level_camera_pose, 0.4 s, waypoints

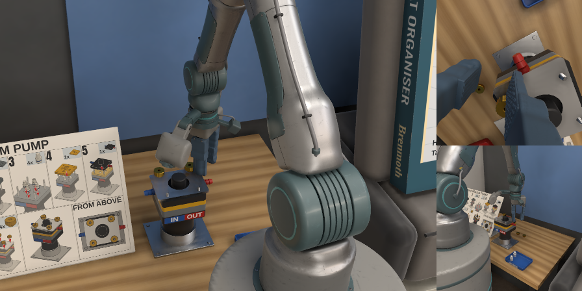R 2 903 1146, 0 100 -1, -43 -1 -90, 33. Base. Camera 1086, 3 59 81, 100 -5 0
R501726536500600499457499410033 B500500500

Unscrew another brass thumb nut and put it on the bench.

R496725544500600500456500410033 B501500500
